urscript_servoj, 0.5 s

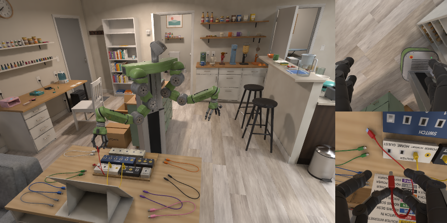R joints 89 -29 71 82 61 -129 -86, 148 -614 989, 25 -34 -91, 66 74 -10, 56, tips 18 -41 147, 18 31 150, -18 10 146, -18 -8 145. L joints 34 -40 95 62 71 -160 127, 362 385 982, 0 0 -100, 0 -100 0, 126, tips 18 74 147, 18 -74 147, -18 -74 147, -18 74 147. Torso joints 736. Base. Camera 1344 -870 1775, -73 54 -43, 61 79 -4
servoj([1.5551, -0.5111, 1.2458, 1.4348, 1.0622, -2.2548, -1.5024]) # right
rq_move(141) # right
set_thumb([0.018, -0.041, 0.147]) # right
set_index([0.018, 0.031, 0.150]) # right
set_middle([-0.018, 0.010, 0.146]) # right
set_ring([-0.018, -0.008, 0.145]) # right
servoj([0.5880, -0.7006, 1.6625, 1.0820, 1.2362, -2.7980, 2.2187]) # left
rq_move(0) # left
set_thumb([0.018, 0.074, 0.147]) # left
set_index([0.018, -0.074, 0.147]) # left
set_middle([-0.018, -0.074, 0.147]) # left
set_ring([-0.018, 0.074, 0.147]) # left
set_torso([0.736])
set_base([0.000, 0.000, 0.0000])

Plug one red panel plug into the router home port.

servoj([1.5482, -0.5339, 0.9962, 1.4573, 0.9507, -1.8962, -1.6223]) # right
rq_move(142) # right
set_thumb([0.018, -0.042, 0.147]) # right
set_middle([-0.018, -0.002, 0.140]) # right
set_ring([-0.018, 0.004, 0.139]) # right
set_base([0.000, 0.000, -0.0001])
